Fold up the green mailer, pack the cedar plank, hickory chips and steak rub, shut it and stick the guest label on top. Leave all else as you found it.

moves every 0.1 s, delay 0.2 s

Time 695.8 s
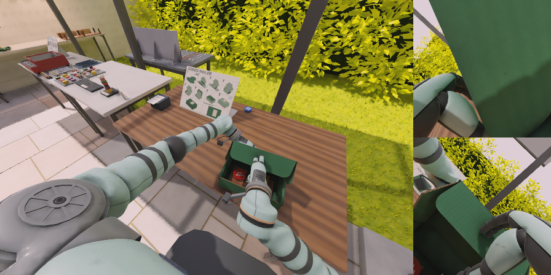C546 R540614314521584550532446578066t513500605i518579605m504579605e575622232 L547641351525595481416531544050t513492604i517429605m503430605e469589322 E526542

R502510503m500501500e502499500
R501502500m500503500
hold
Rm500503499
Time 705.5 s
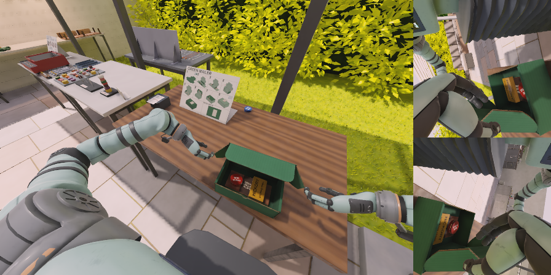C546 R578607292483564575402500478034t513516605i518563605m503563605e627575197 L498607334571563531461499592034t512484604i518438605m503437605e398584306 E526542

R493513519e496512521 L519513506
R493513519 L519513506500500501500
R495509514 L515510504
R498504505
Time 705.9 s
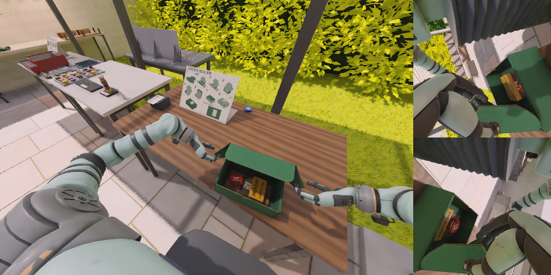C546 R575613300478558578404504471034t513516605i518563605m503563605e625583204 L506613336576558528467497595034t512484604i518438605m503437605e406592308 E526542

hold
R499498498
hold
Rt500506500i500496500m501495500 L500499500t501495500i500504500m500505500
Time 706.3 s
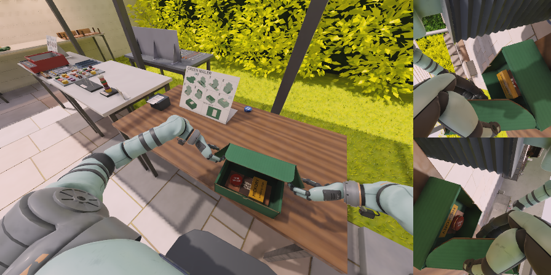C546 R574616303478558578404504471034t513516605i518563605m503563605e623585207 L510616337576559528468497595034t512484604i518438605m503437605e409594309 E526542

hold
R500499500i500496500m500495500 Li500504500m500505500
R500499499t500505500i500496500m500495500 Lt500497500i500504500m500505500
Rt500504500i500496500m500495500 L500499498t500497500i500504500m500505500
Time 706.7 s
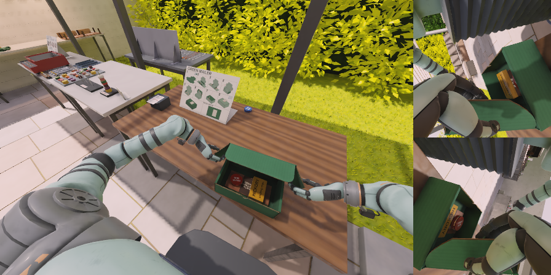C546 R574616303479558578404504471027t513520605i518560605m504559605e623585208 L510616337576559528468497595027t513481604i518440605m503440605e410594310 E526542

R499499499t500504500i500496500m500495500 Li500504500m500505500
R500500499500501501500t500504500i500496500m500494500 Lt500497500i500504500m500505500
Rt500504500i500496500m500494500 Lt500497500i500504500m500505500
Rt500505500i500496500m500494500 L500499499500499499500t500497500i500504500m500505500
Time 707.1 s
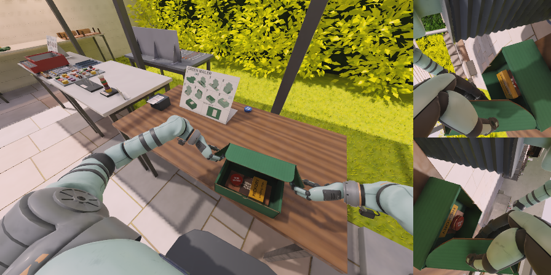C546 R574616303479558578404504471017t513525605i518555605m504554605e623585208 L510616337576559528468497595019t513477604i518445605m503446605e410594310 E526542

R499499500t500505500i500495500m500494500 Lt500497500i500504500m500505500
Rt500505500i500495500m500494500 Lt500496500i500504500m500505500
R500499499t499500500i500495500 L500499499i500505500m500505500
Ri500495500m500499499 Lt500496500i500505500m500505500
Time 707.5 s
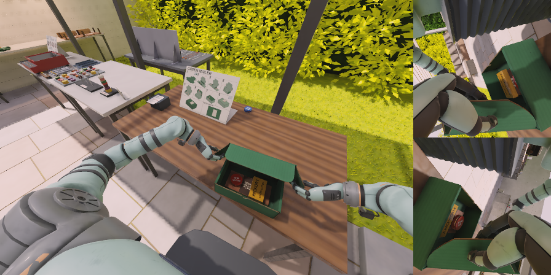C546 R574616304479558578404503472006t513530605i518551605m504546606e623586207 L510616337576558529467497594010t513474604i518450605m503452605e410594309 E526542

R500500500i500495500 Lt500496500i500505500
R500498502498503502500t501507498i499497499m500496498 L501497500497498501500t500499500i500503500m500501499
R500494505493506505500t502519493i499492495m500493497 L504494502491494503500t501490496i500506497m501504497
R498493506492510507500t504528487i499486492m501490495 L506493502489489502500t502479491i499512493m501508495
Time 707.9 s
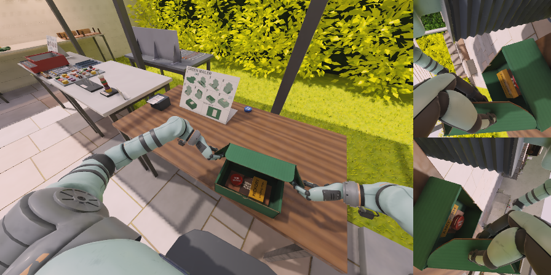C546 R575617304479558578404503472003t512529605i518545606m503545606e623586208 L510616337576558529467497594002t513471605i518455606m503456606e410595309 E526542

R494494504495515507500t504529486i499485492m501488494 L507495498492485500500t503473487i499515491m501511494
R491496501498518506500t504527486 L506497494495483498500t503475488i499513492
R490498500500519505500i500485492 L506497491496482497500i499514493m500511494
R489499500501519504500 L507498491497481497500
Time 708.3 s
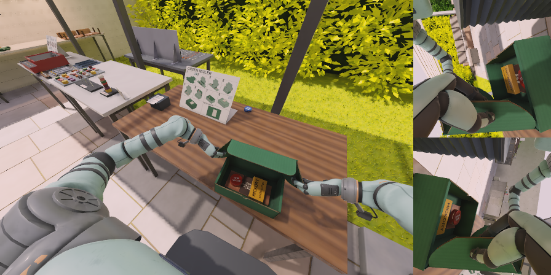C546 R574615306485564576401492487000t512533604i516543604m505544606e624585208 L512615337570564532453508588000t513468603i517459604m504457605e409594309 E526542

R488499501501518503500m499488493 L508499491498481497500
R487499502502518503500 L509499491498481496500
R486499503502518504500 L510499491498482496500e507523483
R491498503502515503500 L508498494499486497500e510524484
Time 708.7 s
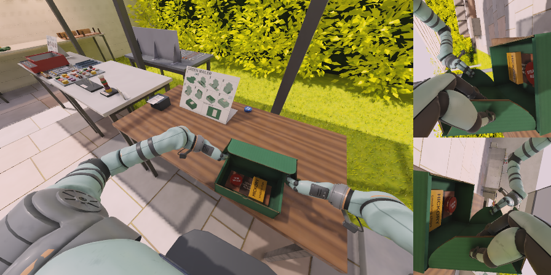C546 R570615307503563577402486515000t513533604i519543604m504544606e624584206 L515615335561563548430514570000t514468604i518459604m507458605e407597305 E526542

R497498501501508501500m503490495 L504498497e507513492
L501499498500498500500e503504498
hold
hold
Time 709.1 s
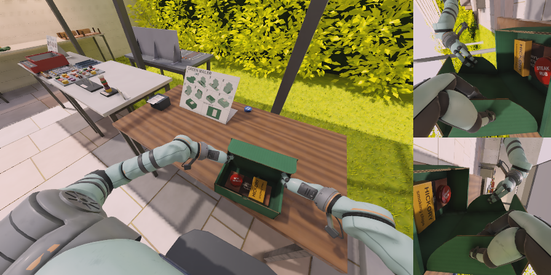C546 R567615308516562577408481534000t513533604i519543604m502543605e616598204 L518615333553562558419519555000t514468604i518459604m507458605e409604300 E526542

Lt503475487m497510494
R499502497504500498500t502524488i498486492 L498502497504501498500t503477489i499512493
R496507492510500494500t502522490i498487493m501491495 L496507494511501495500t502479490i499511494m497509495
R495511489514499492500t502520491i498488494 L494511490515501493500t502481492i499510495
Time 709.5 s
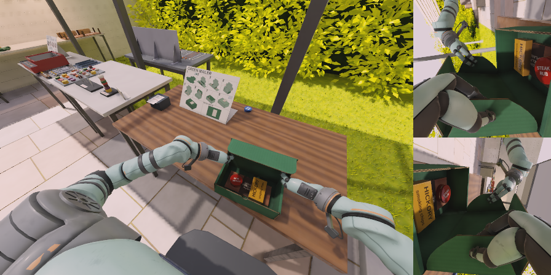C546 R567615308516562577408481534000t514533604i519543604m503543606e616598204 L518615333553562558418519554000t514468604i518459604m507458605e409604299 E526542

R495513488516499491500t502519491m500492495 L493513489517501493500t502481492m498508496
R496514489516499491500t502519492i502489495 L494514490517502493500t503481492i502508496m498505498
R496515490516498491500t502518492m500492496 L495516490517502492500
R496516491516498491500 L495517491516501492500t503482493
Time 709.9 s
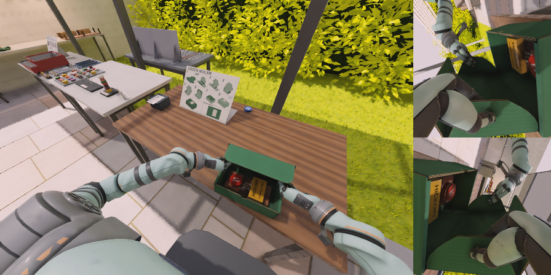C546 R565619305521544587406485530000t513533604i514543604m504543606e610605195 L516619330559544568421515559000t513470604i515460603m506459604e405608290 E526542

R497516492516500491500t502518493i501490495 L496517493516501492500t503483494m500507496
R498515495514500492500 L497515496514500493500t502484494
R499512499511500494500 L499512500512500495500
R502507504508500497500 L502507505508500496500e506494516
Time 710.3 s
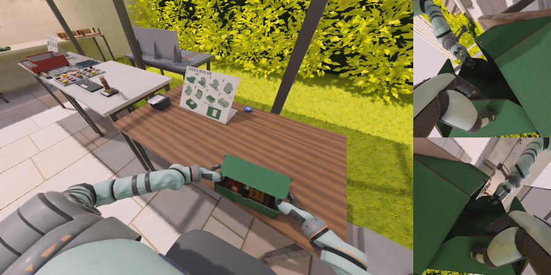C546 R564625301524519595404492526000t513533604i517543604m504543606e603609187 L515625327564519575423509564000t514469604i518458604m504458605e400604290 E526542

R505503510503500499500i498491496 L505503510
R506500513 L507500513
R506499513 L508499513
R505499510500500500500 L506499509
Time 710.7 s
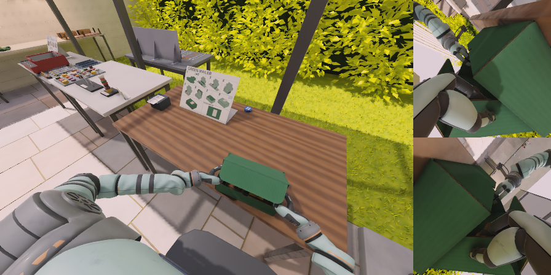C546 R565628303524506597403494525000t513533604i519543604m505543606e601612187 L515628329564505576423506564000t514469604i518458604m504458605e402601296 E526542

L503498504
L500498500
hold
Rt501517493 Lt502485494i498510495
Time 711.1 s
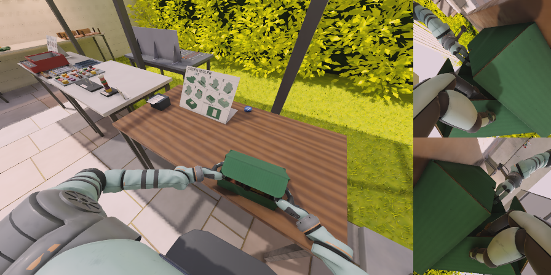C546 R567628307524506597403495525000t513533604i519543604m505543606e602611191 L517629333564506576423506564000t514469604i518458604m504458605e404600299 E526542

Lm500508495
R501494502496499502500t503525488i498486493m500489494 L501494502496501503500t503477489i499514492m500510493
R502486506487499506500t503526486i498485492m500489493 L502485505488501507500t504475488i502513493m500511493
R502483507484499507500t501514495i499492497m501494497 L502483506486501508500t502487495i501507497m500505497
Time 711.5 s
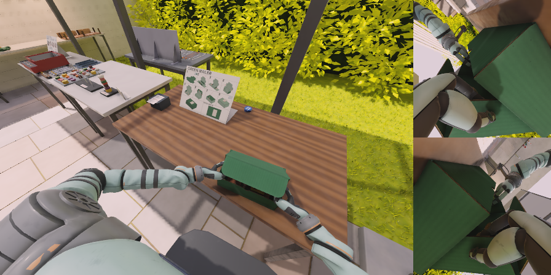C546 R567628307524506597403495525000t513533604i519543604m505543606e602612191 L517629333564506576423506564000t513469604i514458604m504458605e404600299 E526542

R502486504488499505500t501500500i502499500m503499500 L501487504489501506500t500501500i498501499m500500501
R501491502494499503500t501499500i502501500m503501500 L500491502493501503500i498499500m500499500
R500496500498500501500t500498500i501502500m501502500 L500494500497500501500t500502500i499498500m500499500
R499498500t500499500i501503500m501503500 Lt500501500i499497500m500498500
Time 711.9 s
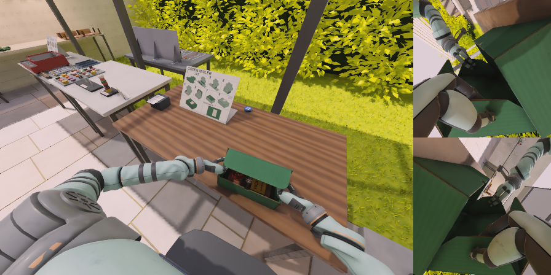C546 R568624309522526594404491525000t513532604i517544605m503543606e609605196 L518624335564525573424509564000t513469604i515458604m504458605e404601298 E526542

Rt501498500i501503500m501503500 Lt500502500i499497500m500497500
Rt501493499i500509500m501511499 L500499499t500508500i499489501m500488500
Rt501489499i500510500m500511499 Lt500510500i501488501
R499499497t501495500i499504501m499505500 L499499498t500505500i501493501m500493500
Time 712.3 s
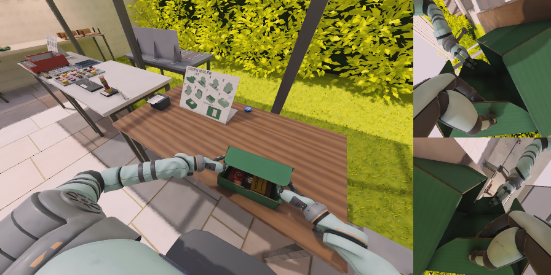C546 R568623309522528594404491525005t512528605i519547605m505546606e610605197 L518623335564528572424510564004t513473604i514456603m504455605e404601298 E526542

R497499494t500494500i499506501m499506500 L497499495t500505500i502492501m500493500
R494498489i499506500m499505500 L494499489m499494500
R492498483t500496500i500507500m499507500 L491498484t500504501i502493501m499494500
R493497477499500501500t500499500i500504500m499503500 L488498480499500501500t500503500i502495500m500496500
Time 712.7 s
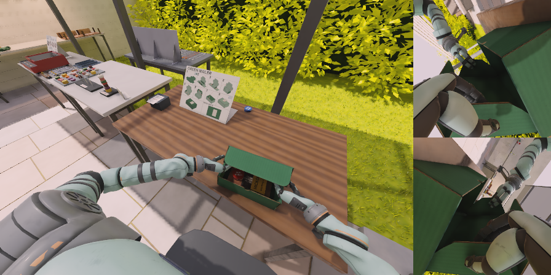C546 R567623308522528594404491525022t513520604i518555605m504555605e610605196 L517623334564528572424510564023t513481604i515445605m504444605e403601297 E526542

R497495473499502501500t500494500i500507500m500507500 L485498478496500502500t500507500i501491500m500492500
R509490473497505503500t500494500i500507500m500506500 L483497485489500505500t500508500i501490500m500491500
R525482477493508506500e501487470 L482497498480500509500e488483506
R534476486491512509500e501489479 L482497508474501513500e491470524
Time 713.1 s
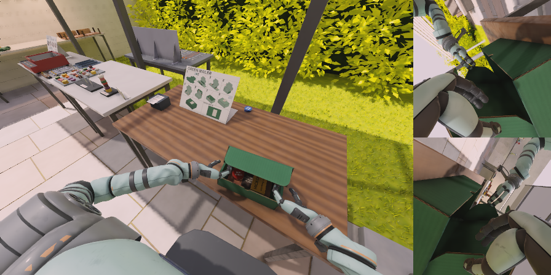C546 R565622299523529593404490526033t513516604i518562605m503562605e607605187 L512623327563531571423510563036t513486604i517437605m504437605e398603289 E526542

R533472498491516513500t500493500i500506500m500507500 L482497512471501514500
R526470510492519517500t500491500i500508500m500509500 L482498513470500515500
R519468521492521520500 L482498513470500515500
R516466527492523522500 L482498513470500514500
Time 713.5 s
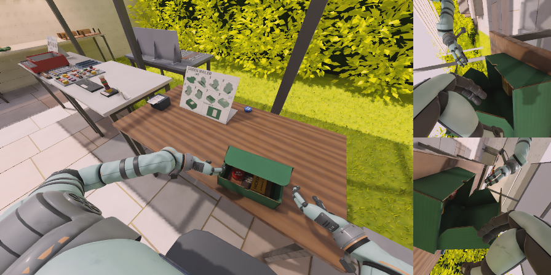C546 R578613293533544584412482544045t513510604i518569605m503568605e607602179 L504623328555564553421519559049t513492605i518429605m503430605e394591297 E526542

R515465529492523523500 L482498513470500514500
R514465528492523523500 L485498515472500514500
R512466528493523523500 L489499518474501512500
R501470524495521521500t500497500i500503500m500503500 L497502525480501509500
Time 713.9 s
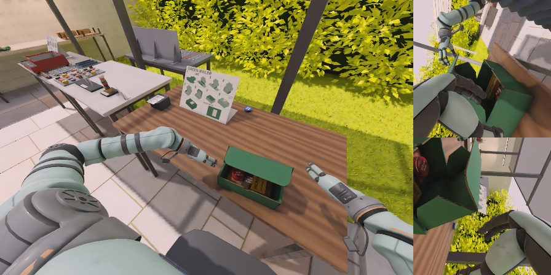C546 R586600303539565565440465572059t513503604i518575605m503576605e601613197 L496624333537591518416525549050t513492605i518429605m503430605e396578308 E526542

R482475519498518518500 L508505535488501505500
R465479514502516516500 L515507542494502502500
R455482510504515515500 L519508546497502500500
R450484507504515514500e460502539 L521508547498501499500
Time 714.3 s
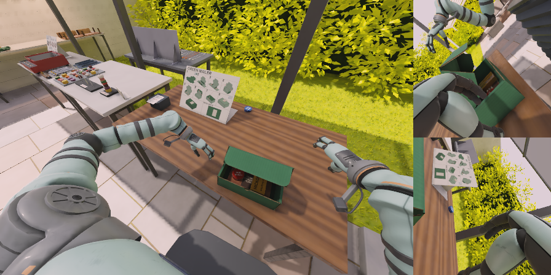C546 R585589313533581548478458588064t513501604i518577605m503578605e595614224 L494626343524596488413527542050t513492605i518429605m503430605e408578317 E526542

R449486507505514513500e472493534 L522508548499501499500e567508519
R454492507505512512500e481491527 L526508539500501500500e574506513
R460502507505511510500e488493518 L532509524500501500500e574500508
R464510507505509509500e494495512 L539509505e561497502
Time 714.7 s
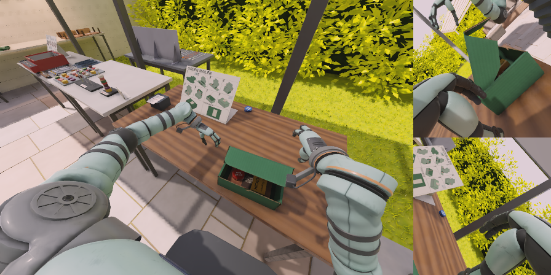C546 R564583317526585546507450587065t513500604i518578605m503579605e579615242 L503630364526595482415531543050t513492605i518429605m503430605e433583326 E526542

R466515507505508508500e494496508 L546509488501500501500e541502497
R472514505504506506500e492499505 L548508480e529506494
R482509503503503503500 L547507478e528505493
R491504501501501502500 L544507478e527504492
